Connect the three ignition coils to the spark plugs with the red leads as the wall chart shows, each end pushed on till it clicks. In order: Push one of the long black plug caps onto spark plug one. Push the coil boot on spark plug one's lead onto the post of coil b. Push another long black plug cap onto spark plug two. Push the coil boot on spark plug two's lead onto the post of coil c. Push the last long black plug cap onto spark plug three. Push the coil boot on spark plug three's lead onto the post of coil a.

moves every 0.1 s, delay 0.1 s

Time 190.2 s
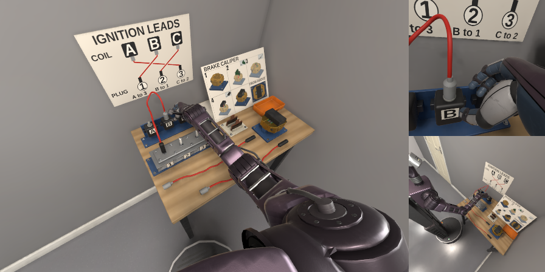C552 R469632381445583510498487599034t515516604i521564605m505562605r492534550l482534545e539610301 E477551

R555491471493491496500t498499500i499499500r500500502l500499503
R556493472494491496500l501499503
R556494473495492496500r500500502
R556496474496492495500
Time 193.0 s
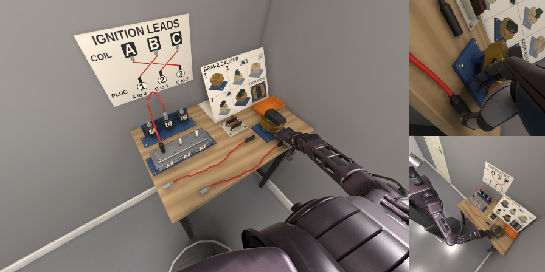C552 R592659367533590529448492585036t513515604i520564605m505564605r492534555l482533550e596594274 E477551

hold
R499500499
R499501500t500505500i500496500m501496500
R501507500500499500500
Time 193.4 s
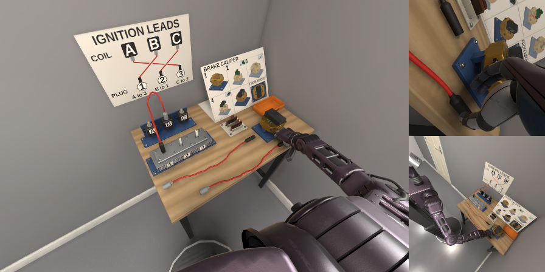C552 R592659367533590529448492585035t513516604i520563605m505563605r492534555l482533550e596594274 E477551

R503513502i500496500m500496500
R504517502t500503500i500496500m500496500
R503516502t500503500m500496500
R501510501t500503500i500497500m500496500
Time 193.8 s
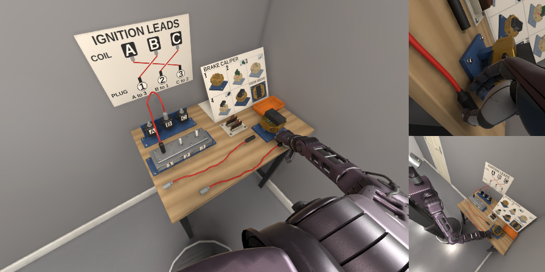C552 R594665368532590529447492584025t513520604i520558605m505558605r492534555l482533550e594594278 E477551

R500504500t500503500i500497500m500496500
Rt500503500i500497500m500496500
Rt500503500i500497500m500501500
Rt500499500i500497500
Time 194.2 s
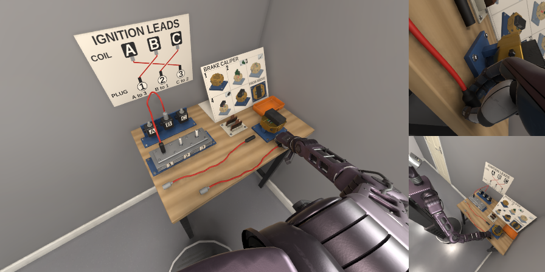C552 R594666368533590529447492584018t513524604i520554605m505554605r492534555l482533550e593594279 E477551

Ri500497500
Ri500496500
Ri500496500
Rt500499500i500496500
Rt500501500i500499500
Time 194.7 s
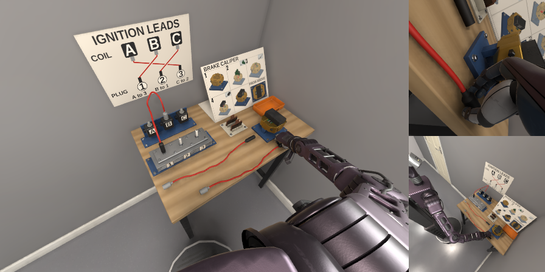C552 R594666368532590530447491584019t513522604i520551605m505556605r492534555l482533550e593594279 E477551

Rt501509498i499497498m500497499r500500499l500500499
Rt501517495i499493497m500493497r500500497l500500498
Rt502520493i499490496m499491496l501500498
Rt501511497i499492497m500496499l501501498
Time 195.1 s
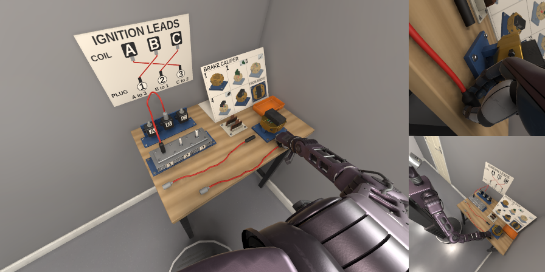C552 R594666368532590529447491584013t512526603i520551605m505553603r492534554l482533549e593594279 E477551

Rt502510498i498491498r500500498l501501498
Ri498491497r500500498
Rr500500498l500500498
R499498500t502511497r500500498l500500498
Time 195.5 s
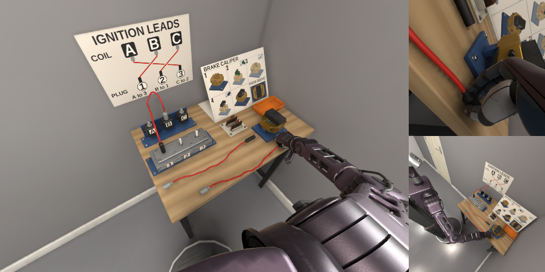C552 R594666368533590529447491584013t512526604i520550605m506552604r492534551l483534546e593594279 E477551

R498491499i499492497r500500498
R497483498499499501500r500500498l500500498
R492476494495497502500r500501498
R487471490491495505500
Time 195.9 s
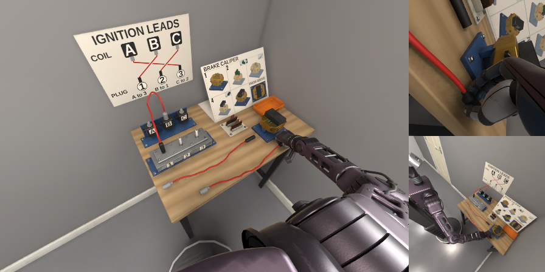C552 R594662367532590529446492584012t512526604i520550605m506552604r492534549l482534544e596591277 E477551

R480468487487494507500t503512496l500501499e517466504
R475467486484493509500t503514495i498491497m499496499r500501499
R469466484483493511500t503516494i498490496m499495498
R464464483483493513500t503517494i498489496
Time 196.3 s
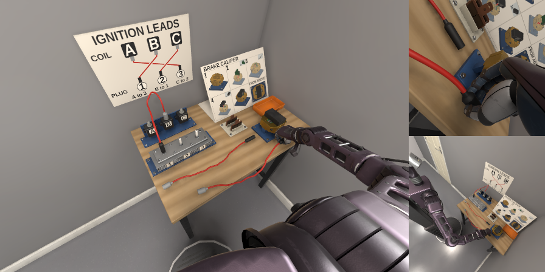C552 R586651362521597515440501580012t512526604i520550605m505552604r492535547l482535543e602577280 E477551

R460463483484495514500t503518494i498487495m500493498r499501499
R456462484485496514500
R453464485486497515500
R451466486487499515500
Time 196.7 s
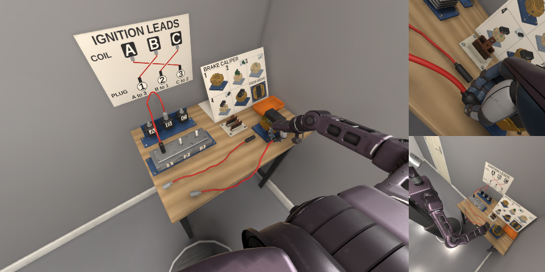C552 R571637355504600495434506575011t512526604i520550605m505551604r491536547l482535543e603568282 E477551

R449469488488500515500
R448471490489501515500
R447473493490502515500
R445475494490504515500
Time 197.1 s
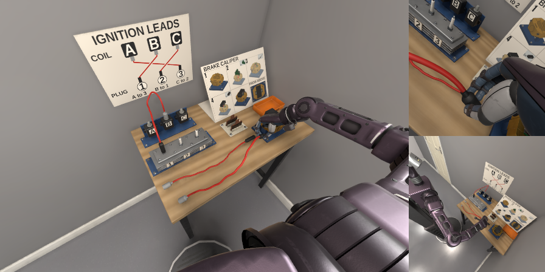C552 R551625350485597480433505574011t512526604i521550605m505551604r491536547l482535543e602568285 E477551

R444479497491505516500
R443482498491506516500
R443485500492506517500
R442487502492507517500
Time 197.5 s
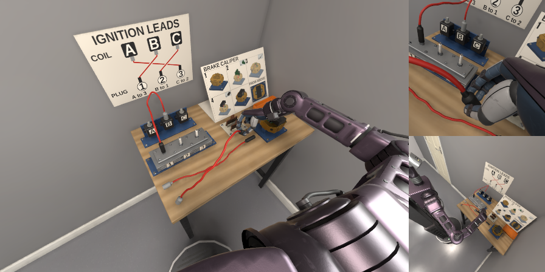C552 R529617349465589470438502578011t512526604i521550605m505551604r491536547l482535543e596579290 E477551

R443490504492509517500t504518493
R444493505492510517500
R448497506493511517500
R451501506494511517500
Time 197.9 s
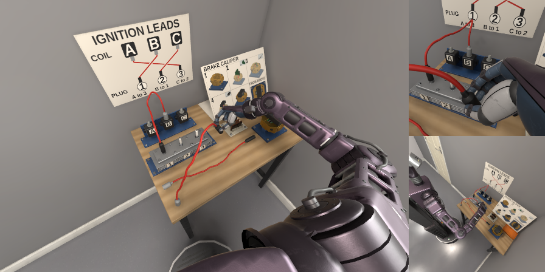C552 R507613350443575466447498585011t512527604i521550605m505551604r491536547l482535543e586590294 E477551

R455504506494512517500
R459506507494512516500
R463509507494513516500
R466511507494513516500
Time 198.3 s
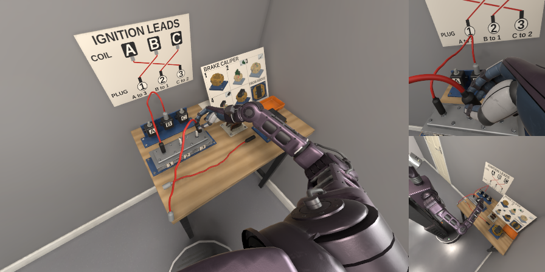C552 R490614353424557470461496592011t512527604i521549605m505551604r491536547l482535543e575601295 E477551

R470514506494513516500
R473516506494513514500
R477519505495512512500
R480520504496510510500t506518494
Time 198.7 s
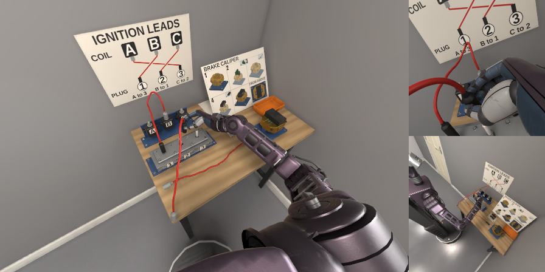C552 R478619356410538480478498598011t512527604i521549605m505551604r491536547l482535543e565611291 E477551

R486521503498507507500
R491520502498504504500
R496514501499502502500
hold
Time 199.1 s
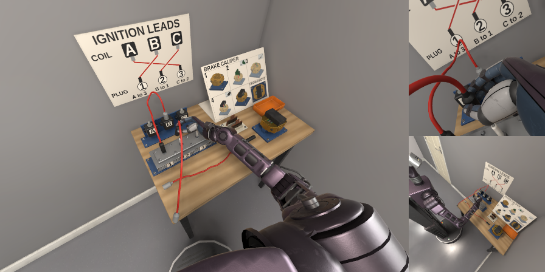C552 R473627357405529487486500599011t513526604i521549605m505551604r491536547l482535543e559615288 E477551

hold
hold
Rt504513496i497491497m500497498
hold
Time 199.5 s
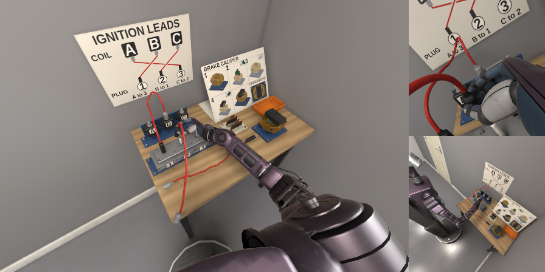C552 R473627358405529487487500599011t513526604i521549605m505551604r491536547l482535543e559615288 E477551

hold
Rt504513496
hold
hold
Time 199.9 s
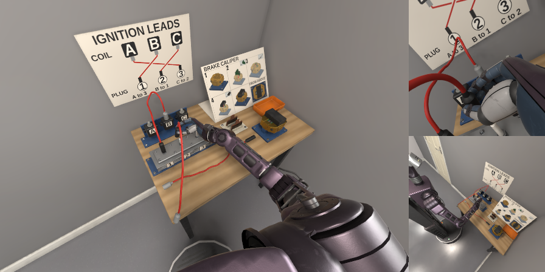C552 R473627358405529487487500599012t513526604i519550605m505551603r491536547l482535543e559615288 E477551

R500498500499501495500
R500498500498503490500
R501497500497504486500
R501498501497505487500
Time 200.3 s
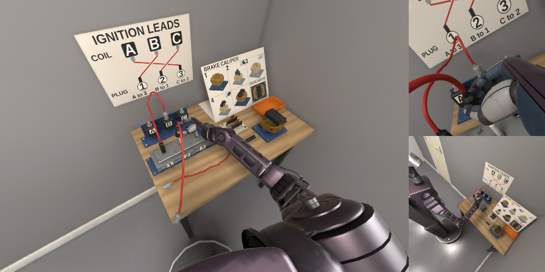C552 R473627358408537489489502599012t513526604i519550605m505551603r491536547l482535543e559615288 E477551

R501498501498504491500
hold
hold
hold
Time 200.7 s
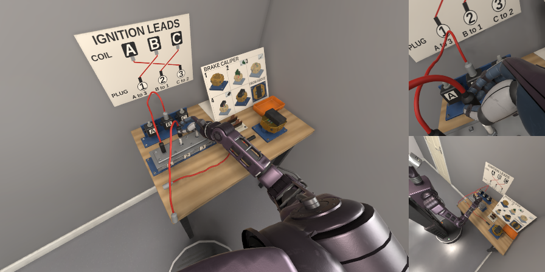C552 R474627358411546492493506600012t513526604i519550605m505551603r491536547l482535543e558616288 E477551

hold
hold
hold
hold
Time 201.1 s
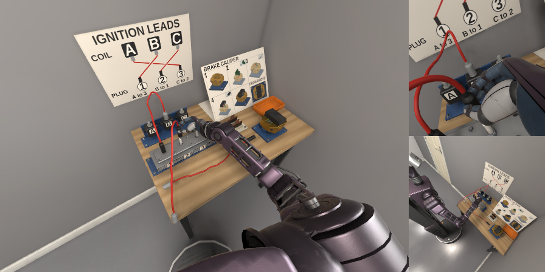C552 R474627358411546492493506600012t513526604i519550605m505551603r491536547l482535543e558616288 E477551

R499502498500500501500
R499505498500500502500
R499508498
R499508498t503514496
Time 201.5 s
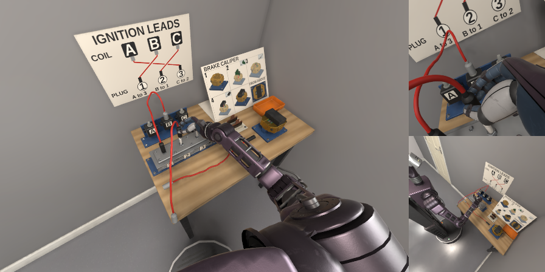C552 R474628358411544491493505600012t513526604i519550605m505551603r491536547l482535543e558616288 E477551

R499509499t504516495i499489496m499496499
R499508499t504519493i499488495m499495498
R499505499t504517494i499489496
Rt504519494i498488496
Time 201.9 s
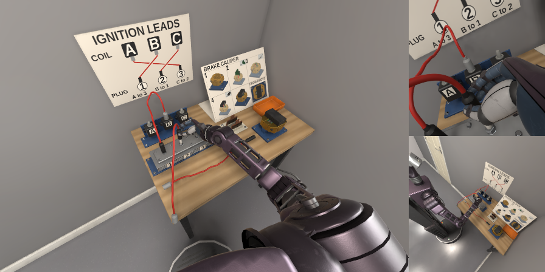C552 R473632358411544491493505600012t512526604i520550605m505551604r491536547l482535543e558616287 E477551

Rt504513496i498491497m500497499
hold
Ri498490496
hold
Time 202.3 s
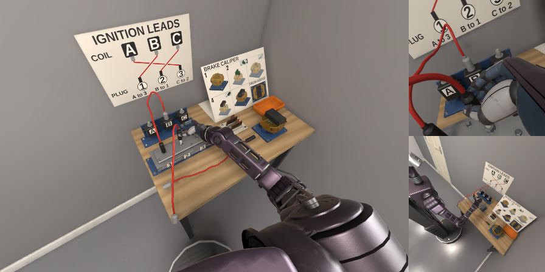C552 R473632358411544491493505600013t513525604i520550606m505551604r491536547l482535543e558616287 E477551

R500501499t504521492i497486494m500493497
R500503499t504524491i497485494m500492497
R500507499t505525490i497484494m500491497
R499510500
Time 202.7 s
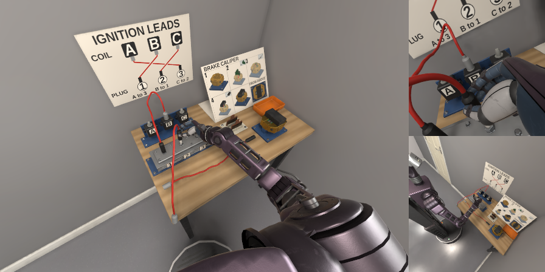C552 R474633358411544491493505600012t512526604i520550605m505551604r491536547l482535543e558616287 E477551

R499511499m499491496
R499513499
R499515499t503528488i496481492m499490495
R499515499t504531485i496480491m500488494
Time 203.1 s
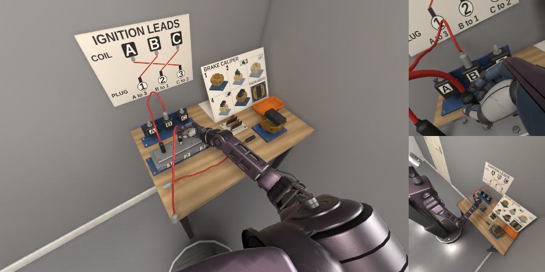C552 R474637358410543492493505600012t514526604i520550606m505550604r491536547l482535543e558616287 E477551

R500518498t504534482i496478489m500487493
R499521498
R498517499t501533483
R499511499
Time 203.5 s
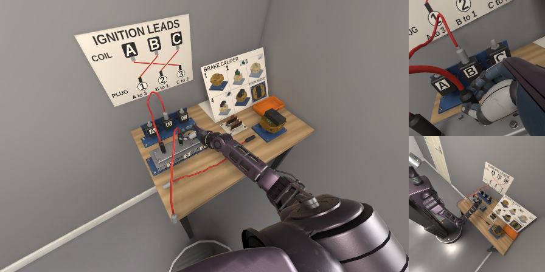C552 R474641359410543492493504600011t516526604i520550606m506550604r491536547l482535543e557616288 E477551

hold
hold
R499509499
hold
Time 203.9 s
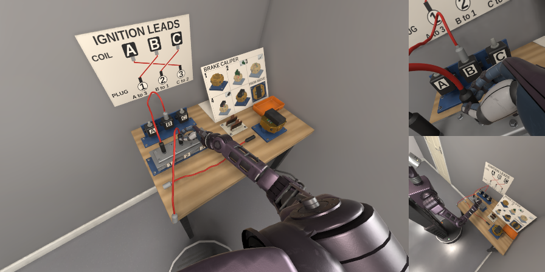C552 R474641359410543492493504600011t516526604i520550606m507550604r491536547l482535543e557616288 E477551

hold
R500504499t499527488i497482492m498490495
R503499499t499511497i499493498m499496499
R508500500t500499500i500501500m500501500
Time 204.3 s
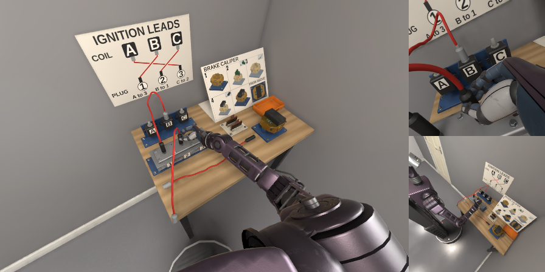C552 R474641359410543492493504600012t515526604i519551606m506551604r491536547l482535543e558616288 E477551

R514501498t501497500i501502500m501503500
R516498488t501496500i500504500m501505500
R513494476501499499500t499489500i500513499m500512501r500500501l500499502
R507493459500498497500t498491500i500511499r500498505l500499504
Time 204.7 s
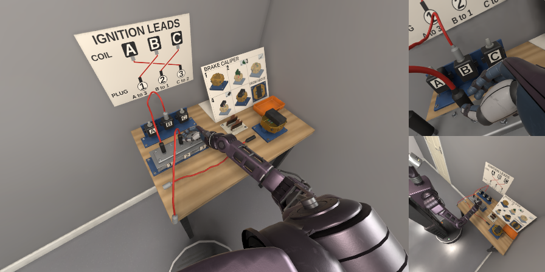C552 R479640356411544492493505600019t516523604i519554606m507554604r491536547l482535543e563616283 E477551

R504494448500498497500t497494500m499507501r500499504l500499503
R503497441499499497500r501498504
R502501439498499497500m499501500r500499504l501499503
R500505438497499496500t499500500r500499504
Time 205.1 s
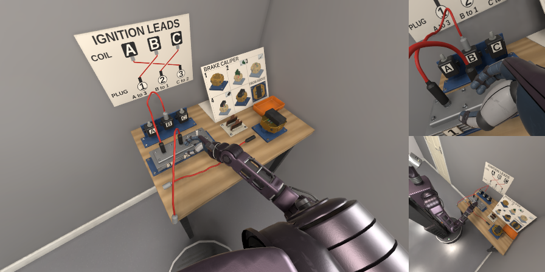C552 R482639337413548490492506599036t513515604i520564605m506563605r492534552l481533546e569620267 E477551

R499508438496499496500r500500503
R499511439495500496500l500500501
R499514440494500496500l500500501
R498519441493500495500
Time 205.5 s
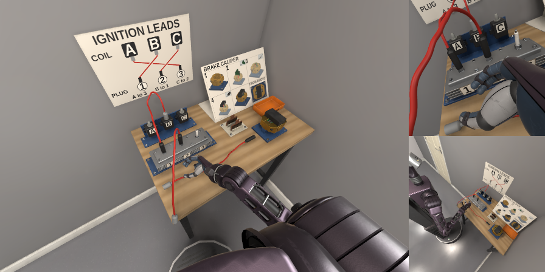C552 R482642313416552487492512599036t513515604i520564605m505564605r492534555l482533549e570622246 E477551

R498522443492500495500
R496526448490500494500
R495529454488501493500
R491527466489501493500e488499477
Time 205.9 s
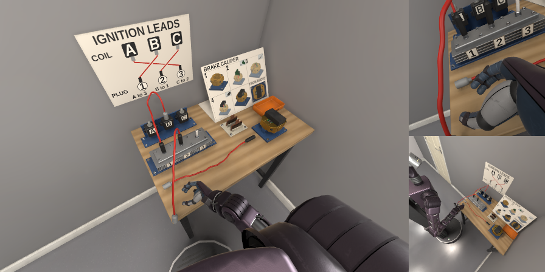C552 R482651292419556482494523597036t513515604i520564605m505564605r492534555l482533550e567620229 E477551

R490521479493501495500e489501488
R492512491496500498500e493502496
R496505497
hold
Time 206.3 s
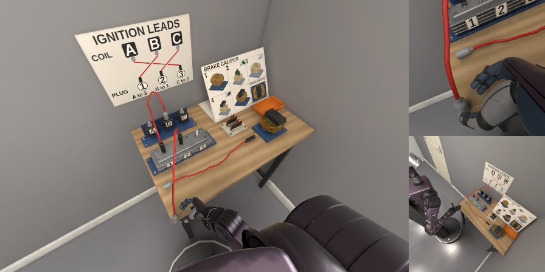C552 R480658284422559477497532595036t513515604i520564605m505564605r492534555l482533550e564620225 E477551

hold
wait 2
R499501502
hold
hold
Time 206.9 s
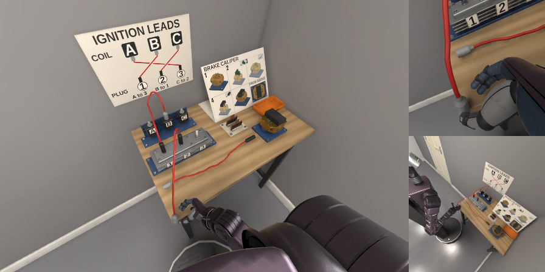C552 R480658284422559477497533594036t513515604i520564605m505564605r492534555l482533550e564620226 E477551

hold
R492506498502497500500t500505500i500496500m500495500
R486512497503494500500
R482515496503494500500i500496500
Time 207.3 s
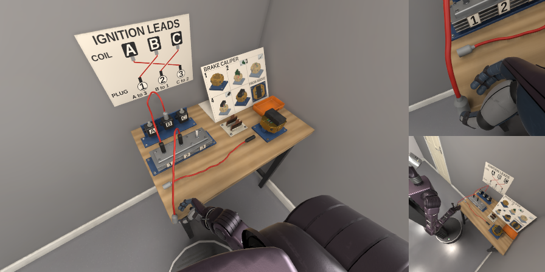C552 R477660284423559476493531595030t513518604i520561605m505560605r492534555l482533550e563621227 E477551

R484513496502496500500t500504500i500496500m500495500
R488508497501498500500i500496500
Rt500504500i500496500m500495500
R498501500t500504500i500496500m500495500
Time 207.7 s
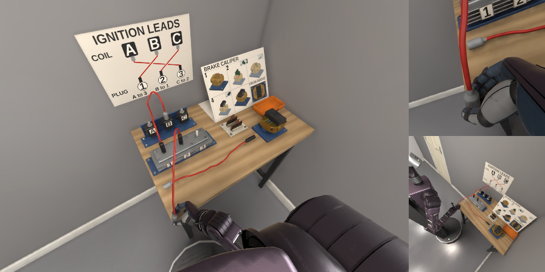C552 R473664282424559474489529595021t513522604i519557605m505555605r492534555l482533550e560622229 E477551

Rt500504500i500496500m500495500
Rt500499500i500496500m500501500
Ri500496500m500501500
Ri500496500
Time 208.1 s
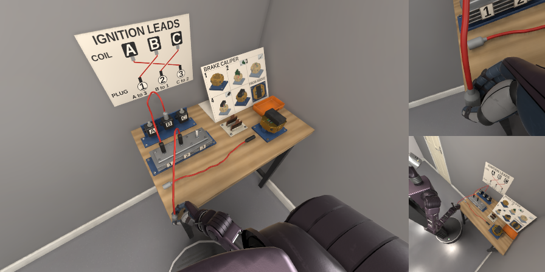C552 R473664282424559474490529595018t513522605i520552605m505554605r492534555l482533550e560622229 E477551

R499496500i500495500
R499489501t500505499i500499499m500498499
R502482505501501499500t501511497i500498498m500495498r500500498l500501499
R507479513502502499500t501512497i499498498l501500498
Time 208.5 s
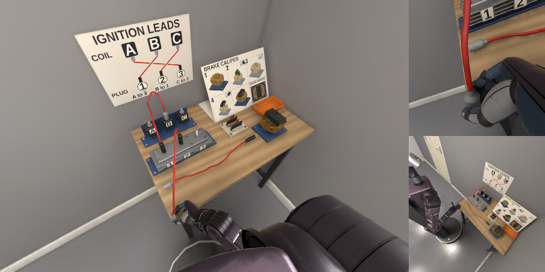C552 R474660283424560474490529595016t513523604i520551605m505553605r492534555l482533549e560622228 E477551

R513478525505504498500i499495499r500500497
R518477539507506497500t501511497i499494498m499495498l501500498
R520477548508507497500t501513497i499493498m499493498r500500498l501500498
R520478553507507497500r500500498
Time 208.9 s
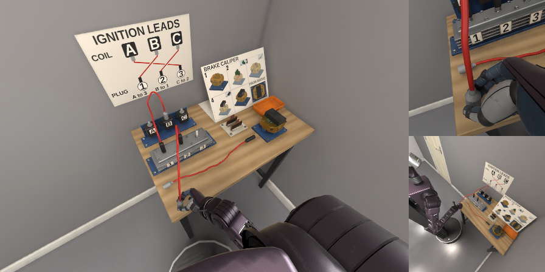C552 R480652296424564484497521598014t512525604i520550605m505552605r492534552l483533547e562623233 E477551

R518480554507507497500r500500498l500500498
R516481555506506497500t502514496m500494497r500500498l500500498
R513482557505506497500
R510482559505506498500r500501498l500501498
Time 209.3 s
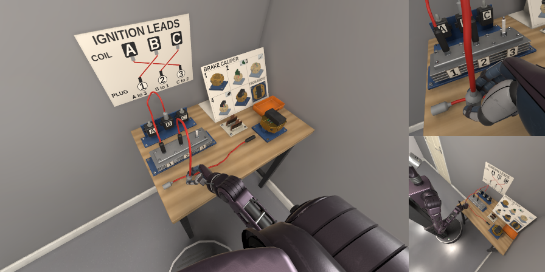C552 R487644318426567496506513599014t512525604i520550605m505552605r492533550l483533545e562625247 E477551

R507483559505505498500
R505483559504505497500e493498549
R503484559504505497500
R500484560503505497500t503516495i499494498m500493497r499501499l500501499
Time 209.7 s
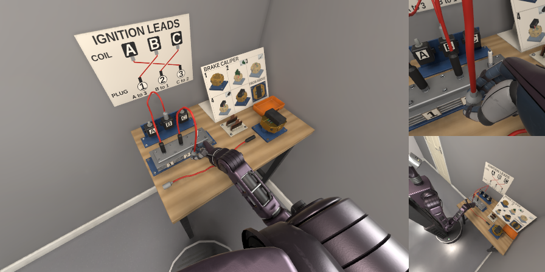C552 R489638341428569504513507599014t512525604i520549605m505552605r492534548l482534543e558625265 E477551

R496485559503504498500t503518494i499493498m500492497
R493485559503504498500t504520493i499492497m499491496
R489486559503504498500r500501499
R486486559503504497500t504520493i498491497m499489496
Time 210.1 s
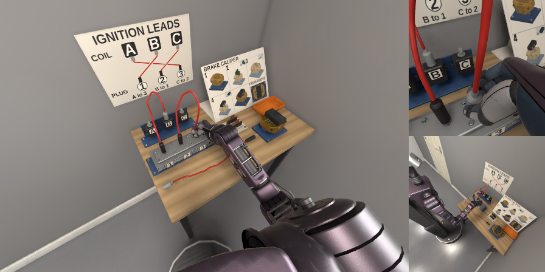C552 R487632364430571510518503598012t513526604i520549604m505552605r491535547l482535543e550621283 E477551

R482488558502504497500
R478490556502504497500
R474492554501504497500
R472495550501504497500
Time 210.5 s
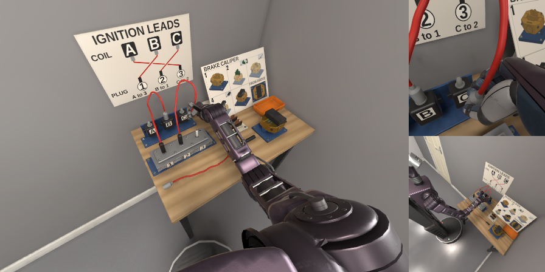C552 R479629387433573515522501597012t514526604i519549605m505552605r492536547l482535542e536612299 E477551

R474499541501503497500
R478504529500502497500
R486506516t501519493m500489494
hold
